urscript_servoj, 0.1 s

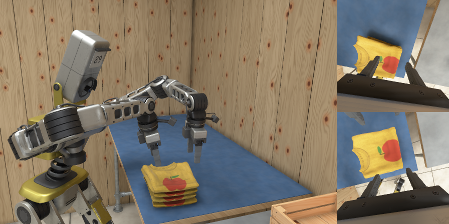R joints 116 19 -96 99 -69 76 41, 405 23 201, 10 21 -97, 63 -77 -10, 71. L joints 120 15 -119 66 -56 91 81, 518 114 198, -6 8 -99, 62 -77 -10, 71. Torso joints 324. Base. Camera 834 -800 611, -41 88 -25, 91 42 1
servoj([2.0210, 0.3326, -1.6759, 1.7329, -1.2015, 1.3217, 0.7123]) # right
rq_move(92) # right
servoj([2.0969, 0.2531, -2.0684, 1.1493, -0.9822, 1.5969, 1.4203]) # left
rq_move(90) # left
set_torso([0.324])
set_base([0.000, 0.000, 0.0000])

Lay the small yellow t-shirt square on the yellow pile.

servoj([2.0703, 0.2797, -1.6559, 1.7074, -1.1809, 1.3702, 0.7420]) # right
rq_move(82) # right
servoj([2.1467, 0.3180, -2.0522, 1.2213, -0.9778, 1.5916, 1.4321]) # left
rq_move(81) # left
set_base([0.000, 0.000, -0.0004])
